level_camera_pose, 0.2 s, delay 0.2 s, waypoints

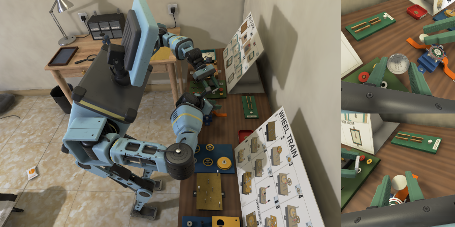R 122 818 834, 69 57 44, 53 2 -85, 29. L 124 818 956, 42 58 -69, -86 1 -51, 42. Base. Camera 1747, -9 71 70, 99 13 0
R530704458569557544553502415029 L531705489542558431414501449042 B500500500

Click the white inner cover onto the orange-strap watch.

R518706457568558546555502416021 L531704489543558431415501448032 B500501500
